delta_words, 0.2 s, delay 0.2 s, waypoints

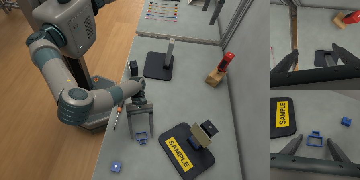R 42 826 292, 11 70 -70, -99 0 -16, 92. L 415 528 871, 0 100 0, 3 0 -100, 128. Base. Camera 850, 1 83 56, 100 -1 0

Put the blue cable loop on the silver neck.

R down 3 near 2 tipaway 0 close 40 L away 1 tipaway 0
